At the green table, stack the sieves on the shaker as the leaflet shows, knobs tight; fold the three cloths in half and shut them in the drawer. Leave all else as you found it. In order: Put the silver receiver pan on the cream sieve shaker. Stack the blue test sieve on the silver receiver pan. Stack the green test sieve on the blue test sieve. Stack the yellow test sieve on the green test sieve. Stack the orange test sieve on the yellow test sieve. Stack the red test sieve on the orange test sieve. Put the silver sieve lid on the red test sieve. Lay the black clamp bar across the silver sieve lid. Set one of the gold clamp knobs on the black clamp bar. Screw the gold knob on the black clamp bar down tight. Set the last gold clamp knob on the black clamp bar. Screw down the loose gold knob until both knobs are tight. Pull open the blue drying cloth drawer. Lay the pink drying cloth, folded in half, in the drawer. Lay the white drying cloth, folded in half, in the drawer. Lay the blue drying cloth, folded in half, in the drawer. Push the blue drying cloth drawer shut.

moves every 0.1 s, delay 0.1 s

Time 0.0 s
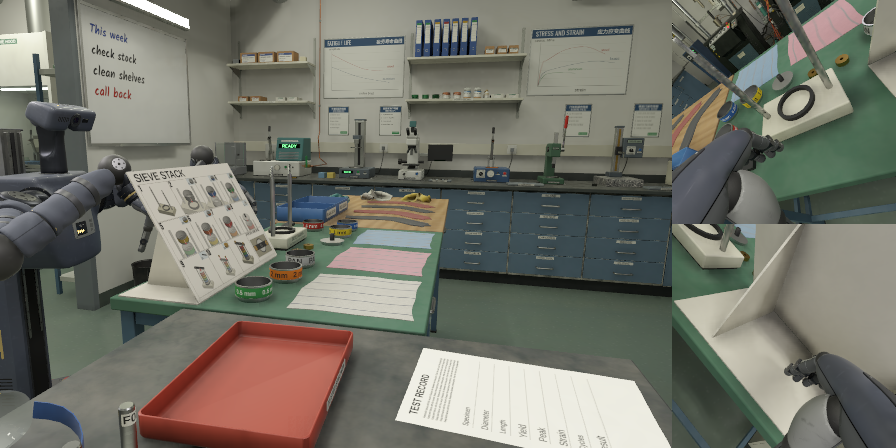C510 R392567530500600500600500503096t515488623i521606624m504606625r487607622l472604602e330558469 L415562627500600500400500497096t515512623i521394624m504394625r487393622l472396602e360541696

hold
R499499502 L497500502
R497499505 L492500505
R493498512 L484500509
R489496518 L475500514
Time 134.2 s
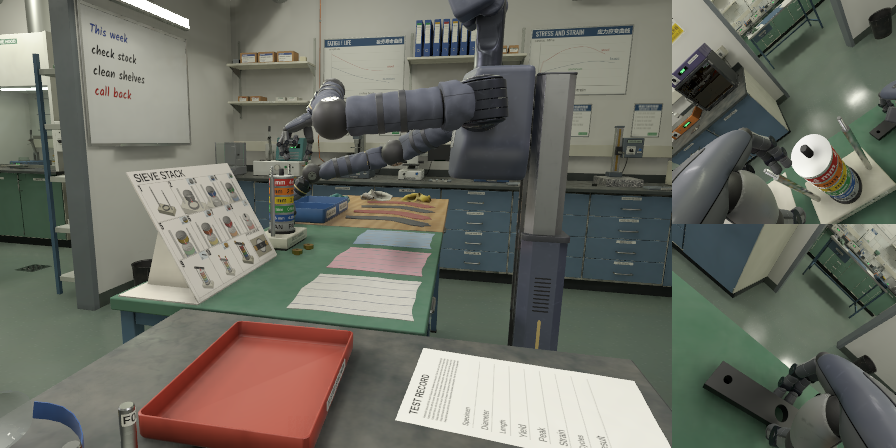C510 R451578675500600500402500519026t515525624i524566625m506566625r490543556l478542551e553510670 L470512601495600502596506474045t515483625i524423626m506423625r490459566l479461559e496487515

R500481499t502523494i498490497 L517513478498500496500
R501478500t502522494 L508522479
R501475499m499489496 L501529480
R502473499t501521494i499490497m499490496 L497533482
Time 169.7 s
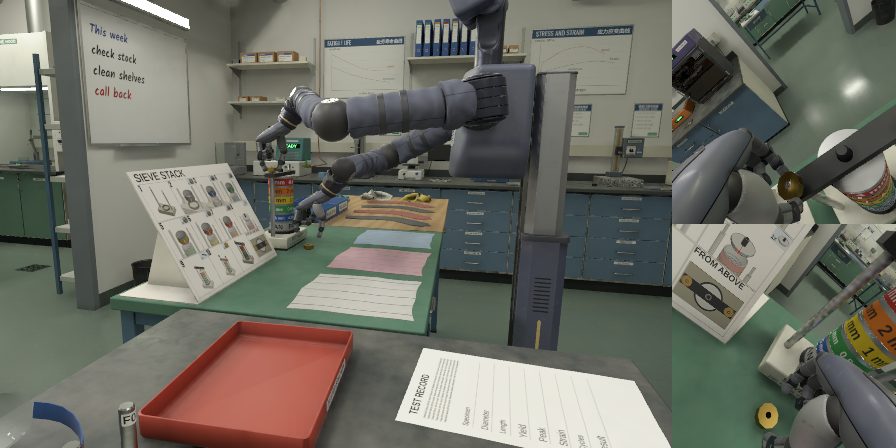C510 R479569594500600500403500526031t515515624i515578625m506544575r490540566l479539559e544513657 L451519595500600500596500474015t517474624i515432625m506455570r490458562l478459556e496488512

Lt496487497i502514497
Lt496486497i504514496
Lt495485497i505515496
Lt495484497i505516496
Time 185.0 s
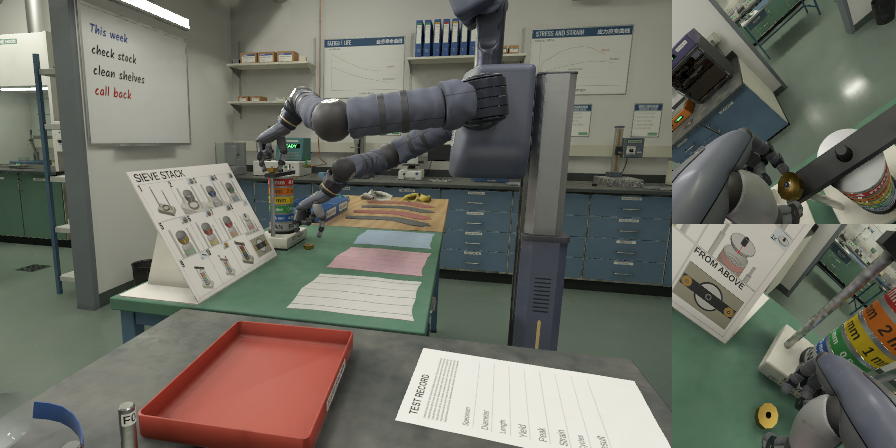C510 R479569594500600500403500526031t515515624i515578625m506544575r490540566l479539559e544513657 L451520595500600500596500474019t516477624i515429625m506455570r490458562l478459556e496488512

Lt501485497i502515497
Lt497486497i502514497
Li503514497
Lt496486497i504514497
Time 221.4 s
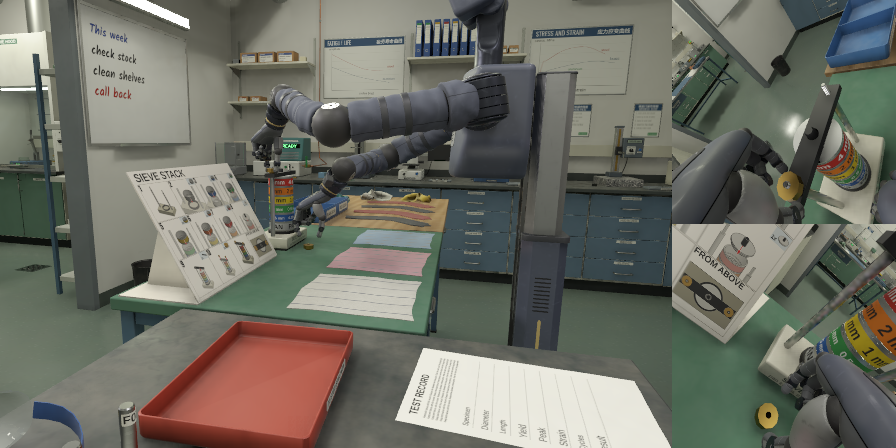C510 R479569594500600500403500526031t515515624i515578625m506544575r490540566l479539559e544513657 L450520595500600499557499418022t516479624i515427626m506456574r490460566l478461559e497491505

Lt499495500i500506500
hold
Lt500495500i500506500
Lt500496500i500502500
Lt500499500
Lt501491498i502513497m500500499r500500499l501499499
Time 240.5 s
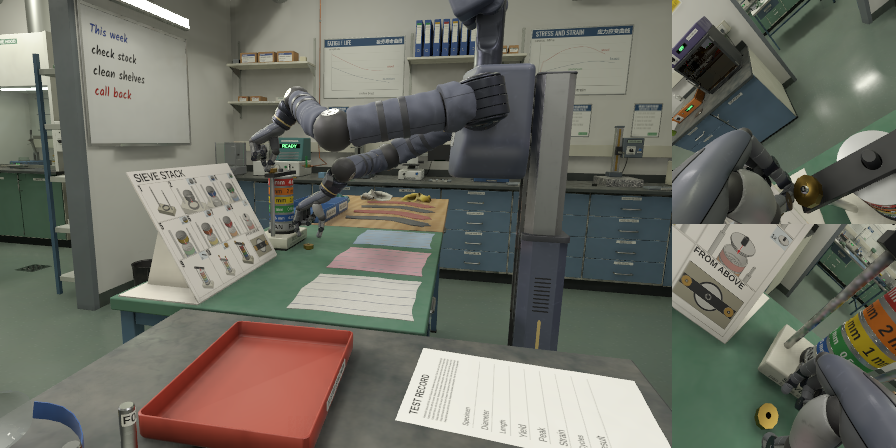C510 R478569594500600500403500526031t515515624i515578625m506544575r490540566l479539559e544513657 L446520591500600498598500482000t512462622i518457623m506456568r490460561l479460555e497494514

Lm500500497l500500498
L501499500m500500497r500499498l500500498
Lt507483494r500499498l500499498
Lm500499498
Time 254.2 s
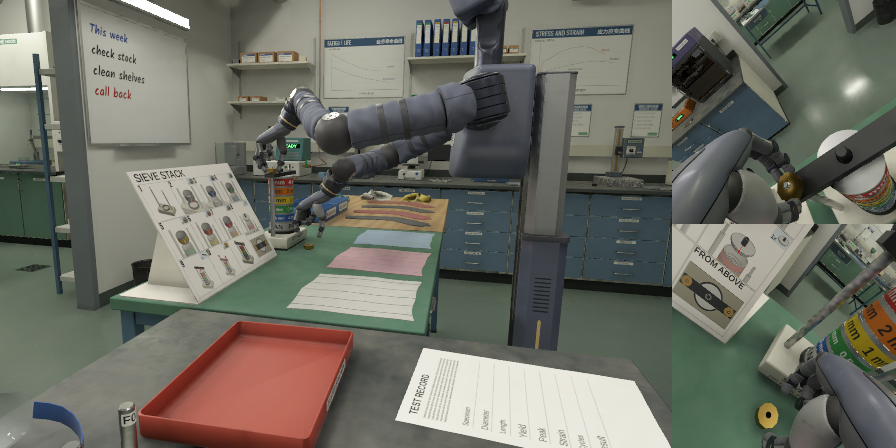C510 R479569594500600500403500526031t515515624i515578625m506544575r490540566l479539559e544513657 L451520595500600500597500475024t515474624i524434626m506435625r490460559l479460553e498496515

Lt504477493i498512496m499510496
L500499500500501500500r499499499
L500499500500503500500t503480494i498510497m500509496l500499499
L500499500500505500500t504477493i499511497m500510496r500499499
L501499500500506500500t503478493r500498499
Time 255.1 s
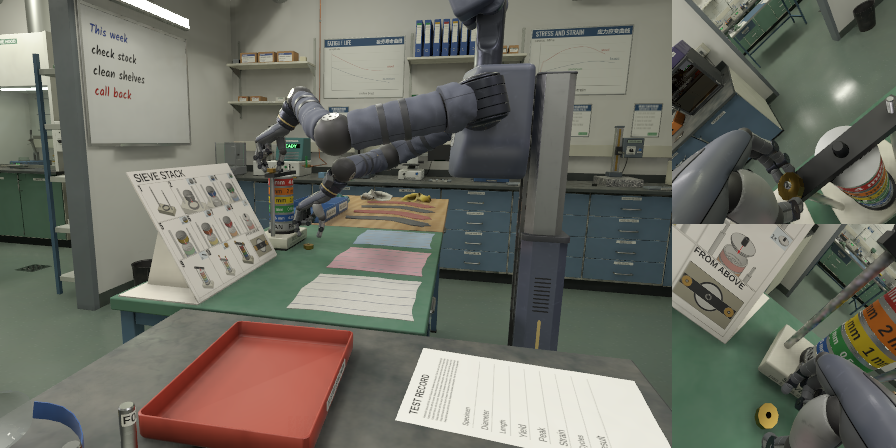C510 R479569594500600500403500526031t515515624i515578625m506544575r490540566l479539559e544513657 L450520595500600500593500464024t517474624i524434626m506436625r490457556l478458551e498496513

L501499501500505500500t500481495i499511497m500508497
L501499501500503500500t499479493i498512496e499496497
L501499501500503500500t499477493i498513496m500509496
hold
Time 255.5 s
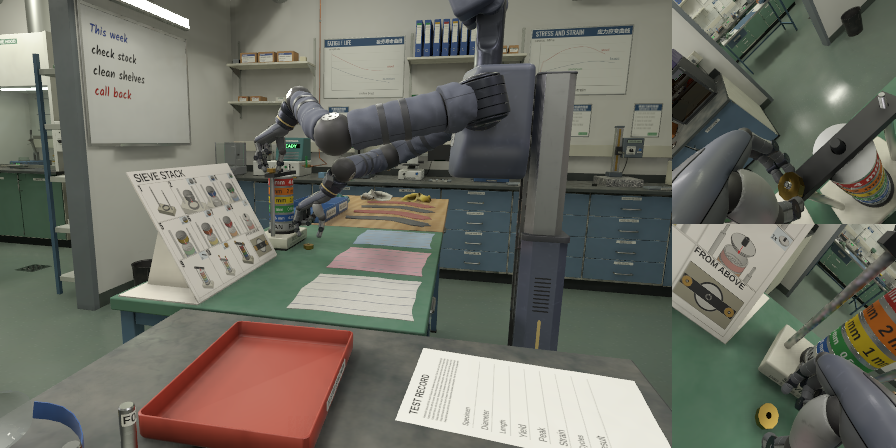C510 R478569594500600500403500526031t515515624i515578625m506544575r490540566l479539559e544513657 L450520595500600500591500458023t518474624i524434625m506436625r490457556l478458551e498496511

L501499501500502500500t498478493
L501499501500502500500
L501499501500502500500
L501499501501503500500
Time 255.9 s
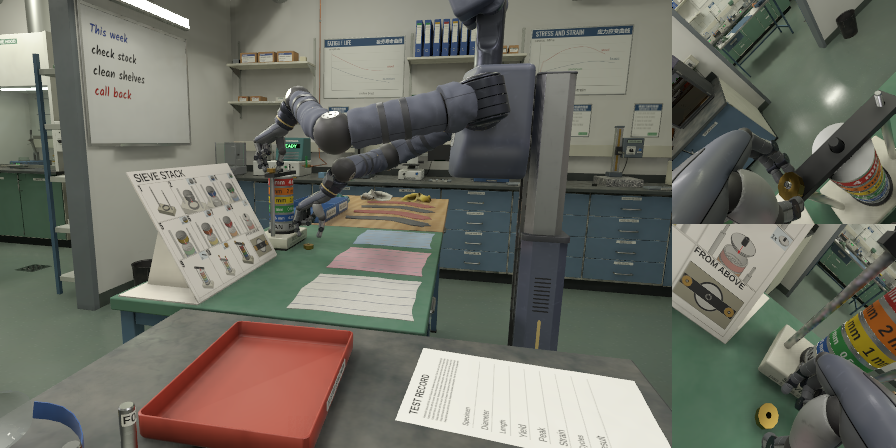C510 R479569594500600500403500526031t515515624i515578625m506544575r490540566l479539559e544513657 L450520595500600500590500456023t518473624i523434625m506437625r490457556l478458551e497495511

hold
L501500500500500500500t496478493i499513496
hold
hold
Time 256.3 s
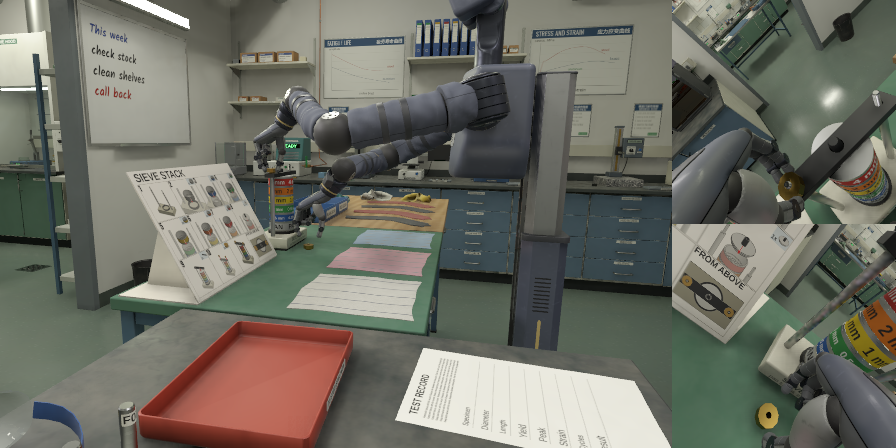C510 R479569594500600500403500526031t515515624i515578625m506544575r490540566l479539559e544513657 L450520595500600501589500454023t518473624i523434625m506437625r490457556l478458551e498496510

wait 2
R500501500t500502500i500498500 Lt496481494i499511497m500507497
R500502500500501500500t500504500i500496500m500500499r500500499 Lt498492498i500505499m500503499
R501503500500503500500t500501500i500500501 Lt500501500i500499500m500499500
R501504501500504500500t500505500i500496500 Lt500502500i500498500m500498500
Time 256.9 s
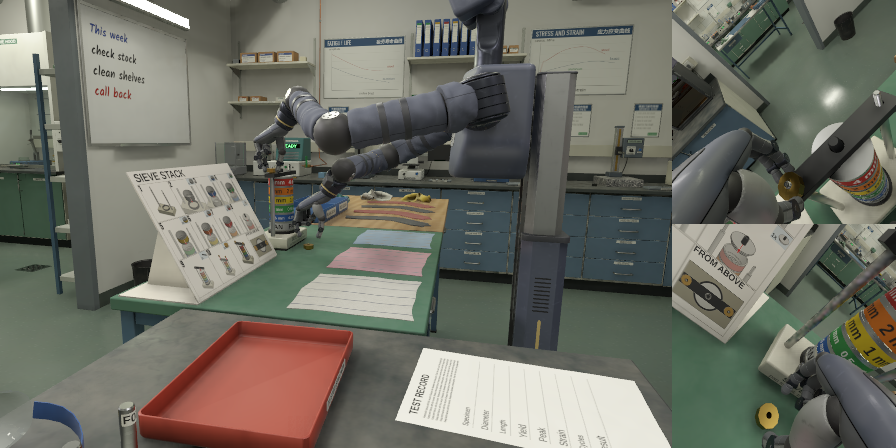C510 R478570594500600500404500527029t515516624i515577625m506544574r490540566l479539559e544514657 L450520595500600500589500455024t518474624i523434626m506437625r490457556l478458551e497496510

R500505501500504500500t500499500i500501500 Lt500503500i500497500m500497500
R500506501500504500500m500500501l500500501 Lt500504500i500497500m500496500
R500506500500504500500 Lt499509500i500491500m500488500r500502504l500501503
R500506500500504500500 Lt498511500i500488500m500484500r500501503
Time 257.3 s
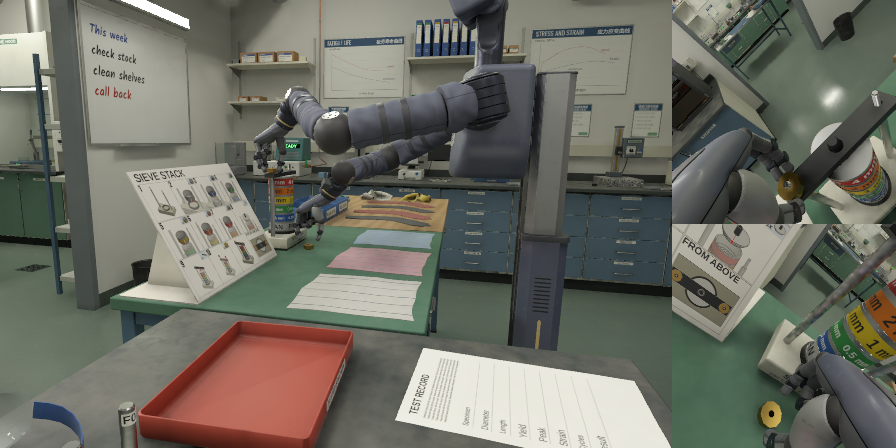C510 R479572594500600500405501533027t515518624i515576625m506544574r490540566l479539559e544515655 L451520595500600500589500454030t518477624i524430626m506433625r490457556l478458551e498496510

R500506500500504500500 Lt498509500m500488500r500502507l501502506
R500506500500504501500r500500501e497499496 Lt498505500m500495500
R500508500501503501500e496496497 Lr500500504l500500503
R500509501e496496498 Lr500500502l500500502
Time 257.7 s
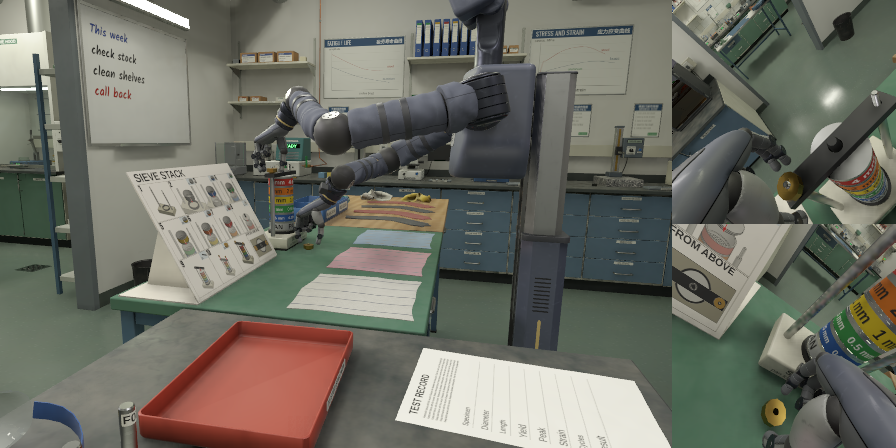C510 R479575594500600499408500539029t515517624i515577625m506544575r490540566l479539560e544516654 L451520595500600500589500454054t516488624i524419626m506418625r490459563l479461557e498496510

R500507500 Lr500500502l500500502
R500504500 L500499500
R500502500 Lr500500502
hold
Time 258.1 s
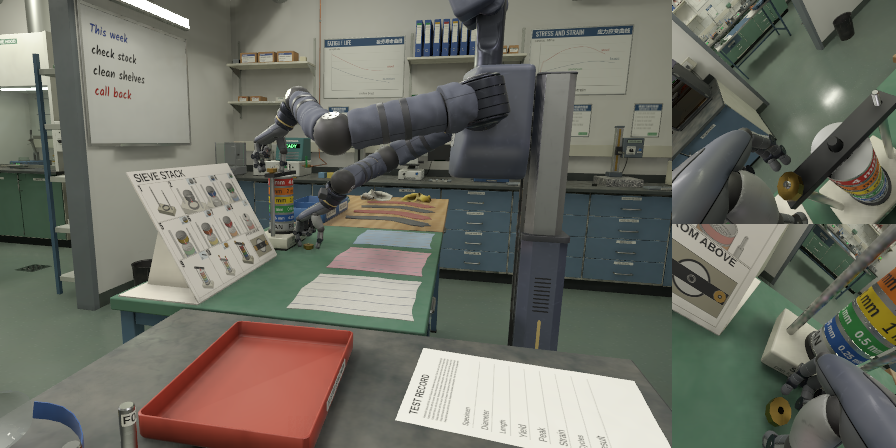C510 R478578594500600500408499539029t515517624i515577625m506544575r490540566l479539560e543515653 L451520595500600500589500454055t515488624i524418626m506418625r490459565l478461559e497496510

hold
Rt500504500i500496500 L500497500
Rt500512500i500488500 L500493500
Ri500488500 L500487500
Rt500510500i500487500 L501482500
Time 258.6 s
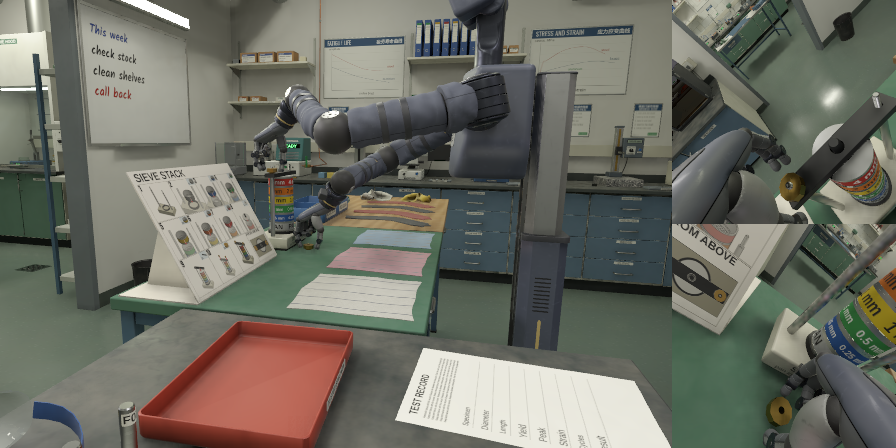C510 R478578594500600500408500539022t515521624i515573626m506544575r490540566l479539560e543515653 L450519595500600500589500454055t515488624i524418626m506418625r490459566l478461559e497495510

Rt500499500i500497499 L504480496500499500500
Rt500505498i501492497m500500498r500501498l500501498 L507480492500498500500
Rt501512497i502488496m500500497r500500497l501500497 L514487484500496500500
Rt501515496i502488496m500500497r500500497l501500497 L520495478500494500500
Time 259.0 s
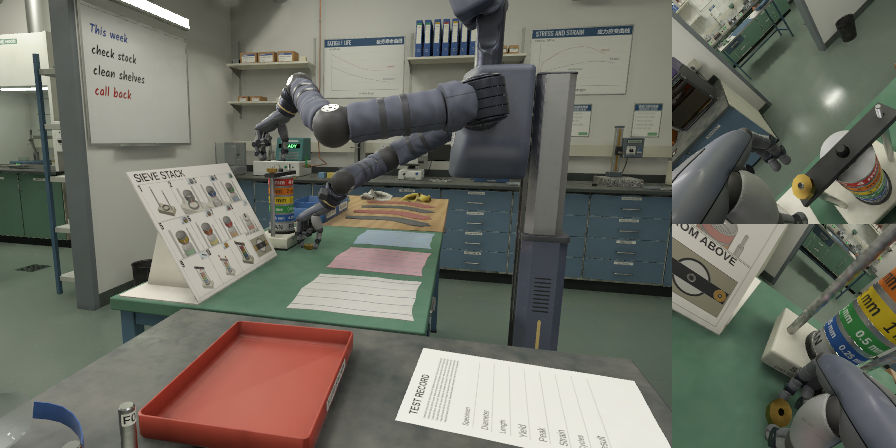C510 R478578594500600500408499539017t515523625i515567625m506544574r490540566l479539560e543515653 L452510593500600500590500456055t515488624i524418626m506418625r490459566l478461559e497491510

Rt501516497i501488497m500500497r500500497l501501497 L523499475499493500500
Ri501487497m500500497r500500497l501500497 L524500474499493499500
Rt501510498i501491498m500500497r500500497l500500498 L524501474500493499500e503503477
Rt500505499i501494499m500500497r500500497l500500498 L523502474500493500500
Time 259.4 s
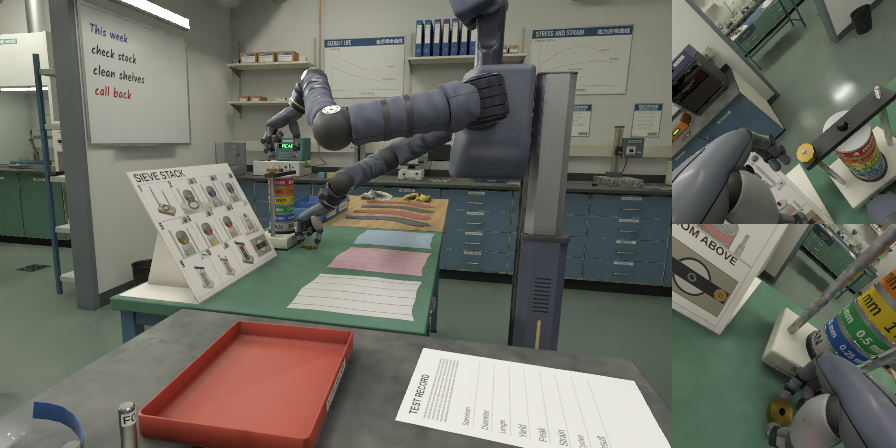C510 R478578594500600500408500539015t515526624i515567625m506544570r490540562l479540556e543515653 L462509583500600500594500465055t515488624i524418626m506418625r490459566l478461559e497493501

Rm500500497l500501498 L522504474499494500500
Rm500500497r499501498 L519507473499496499500
Rl500501499 L516512473500498499500
L514515472
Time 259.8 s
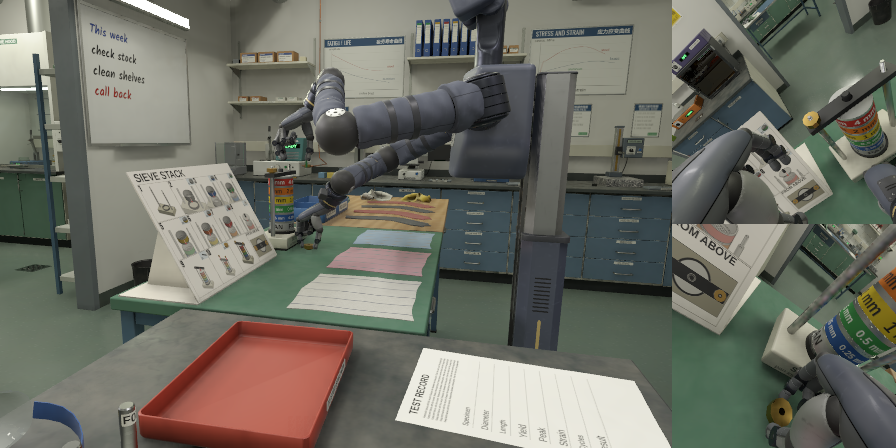C510 R478578594500600500408500539016t515525624i515567626m506544566r490540559l479540553e543515653 L471511571499600500596500473055t515488624i524418626m506418625r490459566l478461559e499496490

Rr500502499 L512517472
L511517472
L511517472
L511517472
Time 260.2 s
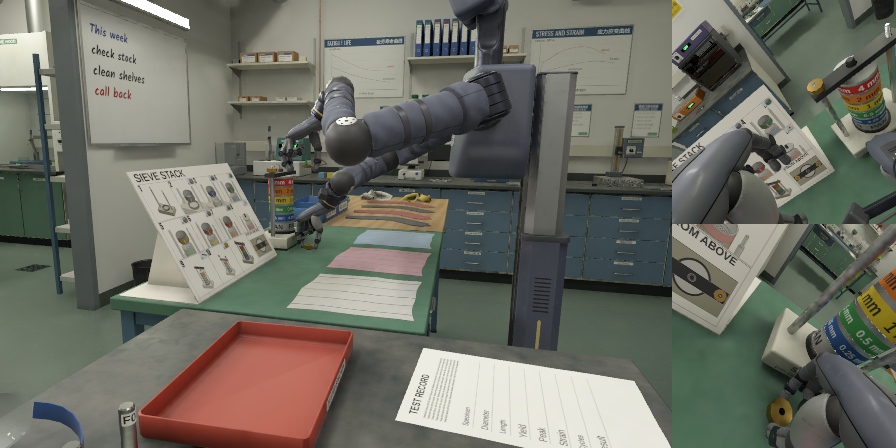C510 R478578594500600500408500539016t515525624i515567626m506544565r490542558l478541553e543515653 L477518558500600500597500474055t515488624i524418626m506418625r490459566l478461559e505501477

L511517473
L510516475e519499470
L508514478
L507511483
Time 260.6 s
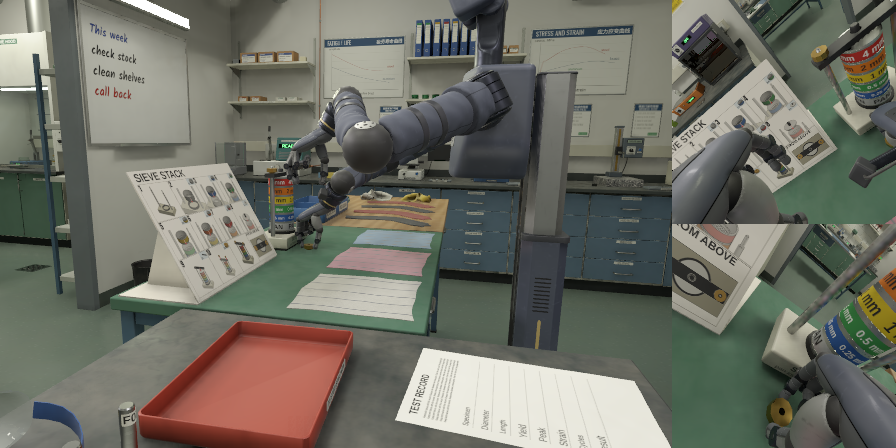C510 R478578594500600500408500539016t515525624i515567626m506544565r490542558l479541553e543515653 L481525546500600500596500474055t515488624i524418626m506418625r490459566l478461559e514502463

L505507489
L502504493
L501502497
hold
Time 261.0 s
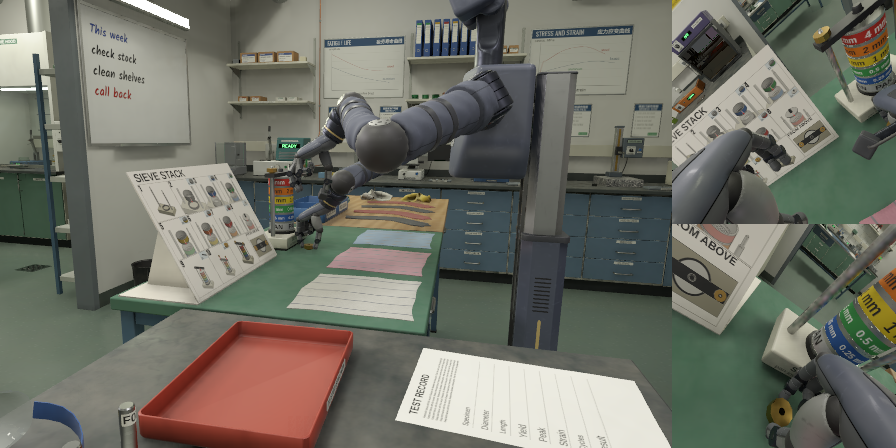C510 R478578594500600500408500539016t515525624i515567626m506544565r490542558l479541553e543515653 L483529540500600500596500474055t515488624i524418626m506418625r490459566l478461559e519502456

hold
R501498500 L501500498
R501496500 L504500495
R501492500 L507500491
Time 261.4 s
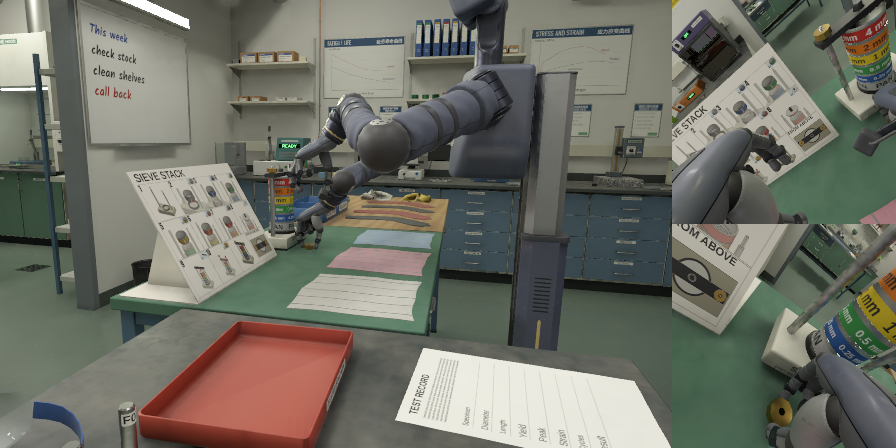C510 R478578594500600500408500539016t515525624i515567626m506544565r490542558l479541553e543515653 L484529540500600500596500474055t515488624i524418626m506418625r490459566l478461559e519502455

R501489500 L509500487
R501485500 L511500484
R502481500t501507498i501493498 L512500484
R502477501t501508498i501491498m500501499l500500499 L511500484
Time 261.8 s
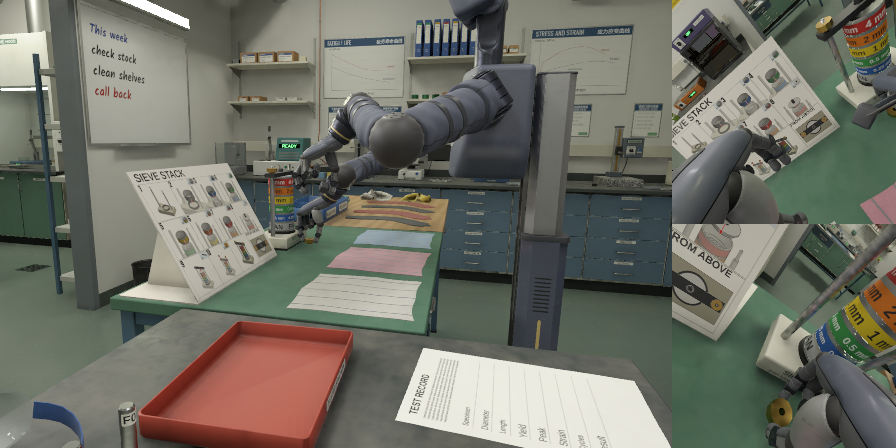C510 R479572594500600500408499539016t515525624i515567626m506544565r490542558l479541553e542513654 L488529534500600500596500474055t515488624i524418626m506418625r490459566l478461559e524499450

R502475504t501510498i501490498m500501498r500500499l500501499 L511500484
R503474508t501511497i501489497 L511499485
R503473511499499499500t501513497i502487497r500501499l500501499 L510500486
R503472513499498499500t501514496i502486496m500500499 L508500490
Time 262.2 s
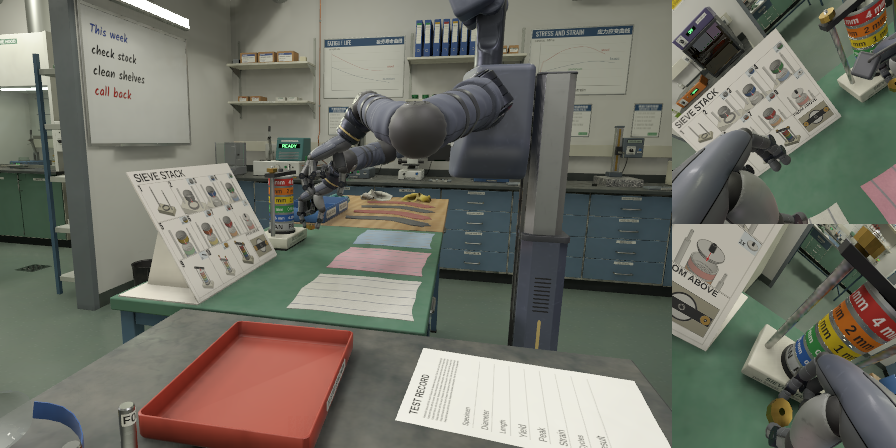C510 R480561597500600500408500539015t515525624i515567625m506545564r490542557l478542552e542508657 L493529527500600500596500474055t515488624i524418626m506418625r490459566l478461559e532495442

R503473514500498500500t501514497r500501499 L505499494
R503474514500498500500 L502500497
R503473515500498500500e506489513
R502473515500498500500
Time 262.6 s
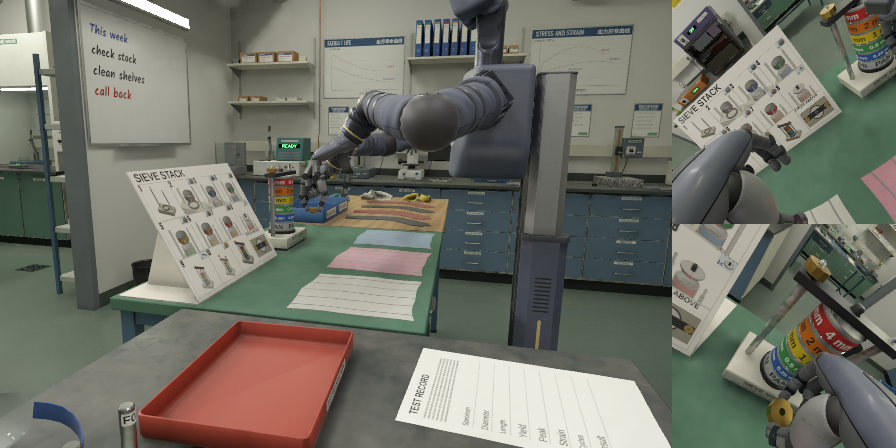C510 R481549603500600500407500536015t515526624i515566625m506545563r490543556l478542551e544501664 L495529524500600500596500474055t515488624i524418626m506418625r490459566l478461559e536492439

R503473514500498500500
R503473514500498499500
R503473514500498499500
R503473514500498500500
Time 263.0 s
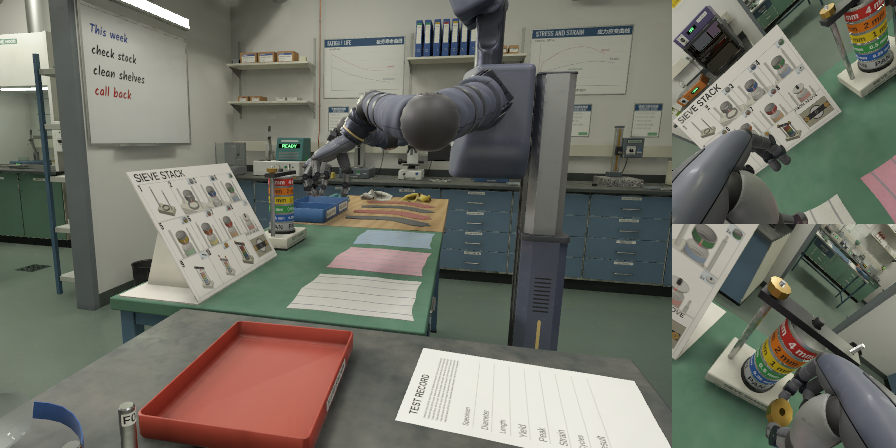C510 R483537609500600499406500533015t515526624i515566625m506545563r490543556l478542551e547496670 L495529524500600500596500474055t515488624i524418626m506418625r490459566l478461559e536492439

R503473514500498500500
R503473515
R503473514500498500500
R502473514
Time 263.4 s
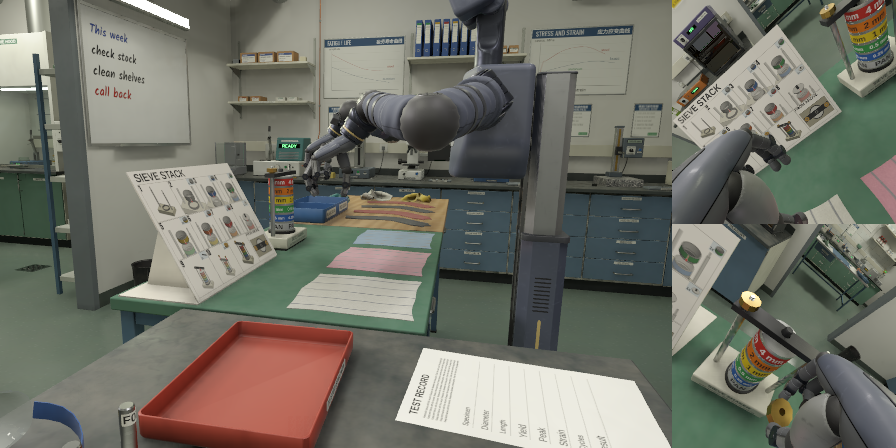C510 R484525616500600499405500531015t515526624i515566625m506545563r490543556l478542551e550489676 L495529524500600500596500474055t515488624i524418626m506418625r490459566l478461559e536492439

R502474515500498500500
R501475514
R499476513500498500500
R493481512
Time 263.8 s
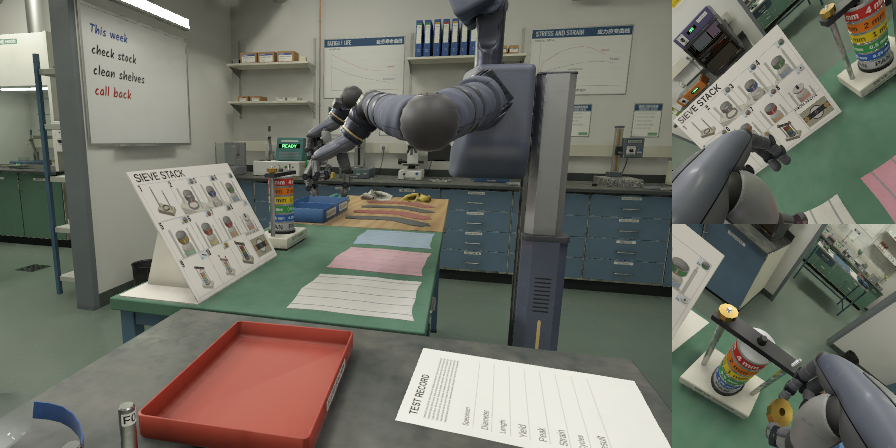C510 R485514622500600499404500528015t515526624i515566625m506545563r490543556l478542551e554483680 L495529524500600500596500474055t515488624i524418626m506418625r490459566l478461559e536492439

R487486512
R481492510
R476497508
R472500508
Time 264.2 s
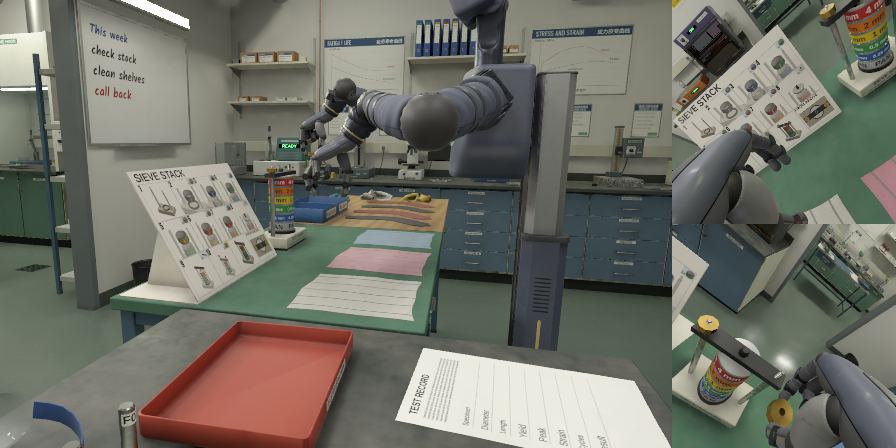C510 R478508627500600499404500527015t515526624i515566625m506545563r490543556l478542551e554480680 L495529524500600500596500474055t515488624i524418626m506418625r490459566l478461559e536492439

R471500507
R473500507
R475501506
R480504505
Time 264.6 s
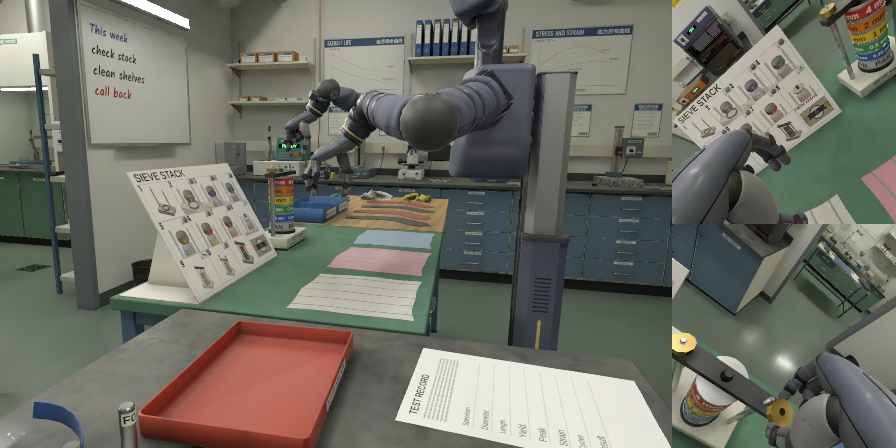C510 R465509630501600499404501527015t515526624i515566625m506545563r490543556l478542551e549480676 L494529524500600500596500474055t515488624i524418626m506418625r490459566l478461559e536492439

R487506504
R494508502
R498509501
R500508500
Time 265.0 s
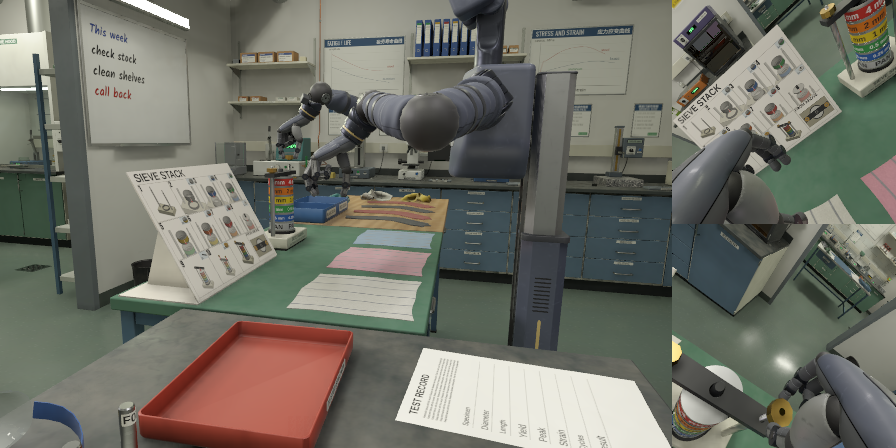C510 R460512631500600499404501527015t515526624i515566625m506545563r490543556l478542551e547480674 L494529524500600500596500474055t515488624i524418626m506418625r490459566l478461559e536492439

R500505500
hold
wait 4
R501500499
hold
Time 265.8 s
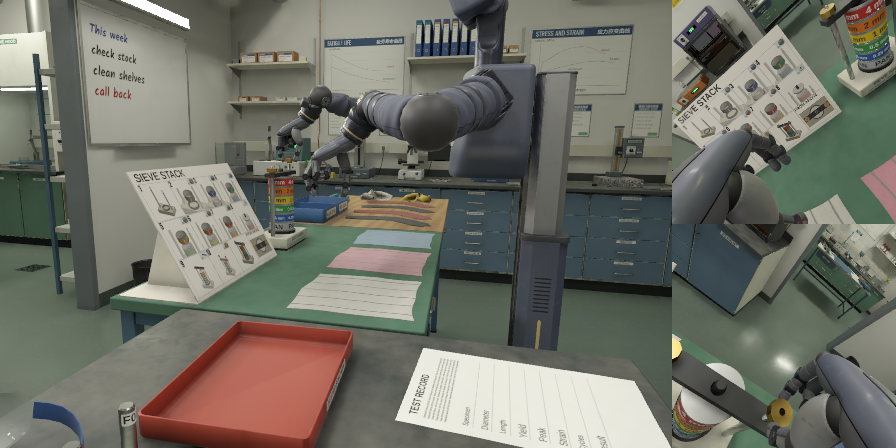C510 R460514631500600499404500527015t515526624i515566625m506545563r490543556l478542551e547482674 L495529524500600500596500474055t515488624i524418626m506418625r490459566l478461559e536492439

R500501499
R500501499
R500502500
R500502500
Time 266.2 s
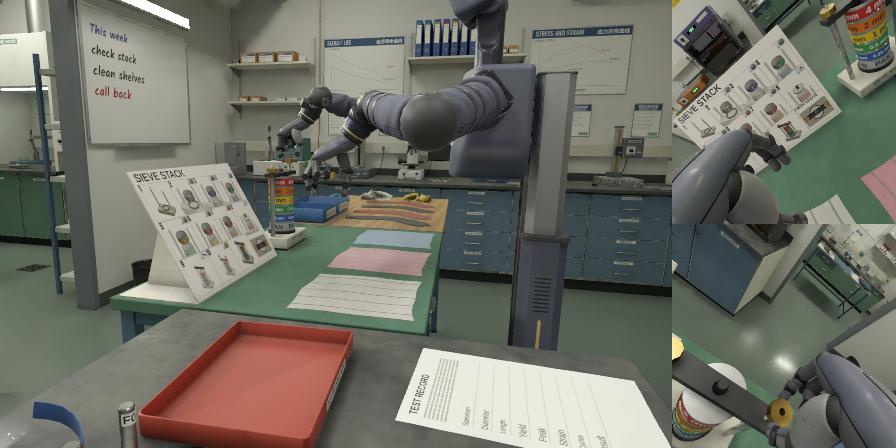C510 R460514631500600499404500527015t515526624i515566625m506545563r490543556l478542551e547482674 L495529524500600500596500474055t515488624i524418626m506418625r490459566l478461559e536492439

R501502500
R501502500
R500503500
R500503500
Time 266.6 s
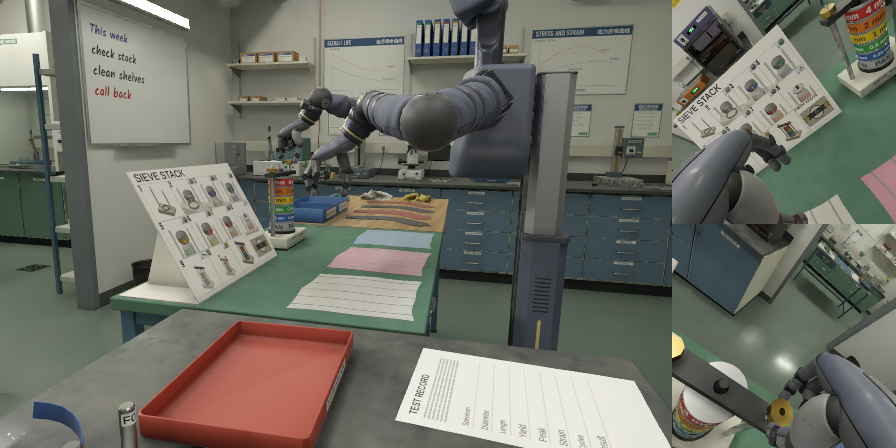C510 R460515631500600499404500527015t515526624i515567625m506545563r490543556l478542551e547482674 L494529524500600500596500474055t515488624i524418626m506418625r490459566l478461559e536492439

R500502500
R500501500
R501502500
R501502500
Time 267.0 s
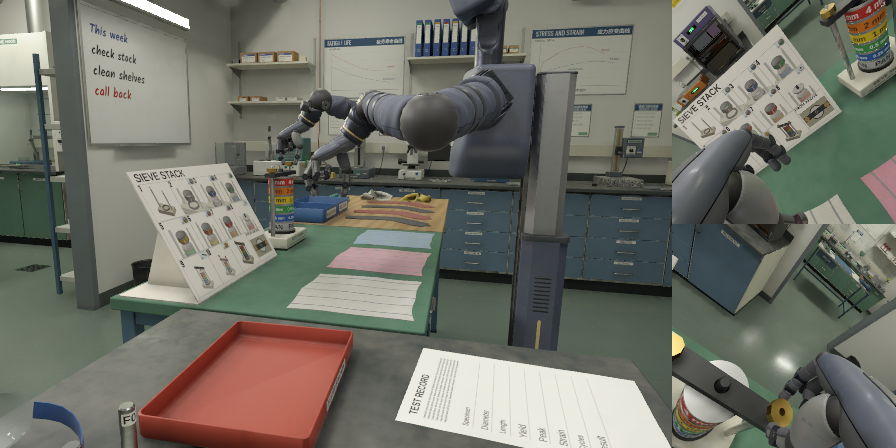C510 R460517631500600499404500527015t515526624i515566625m506545563r490543556l478542551e547483674 L494529524500600500596500474055t515488624i524418626m506418625r490459566l478461559e536492439

R500502500
R500502500
R500502500
R500502500
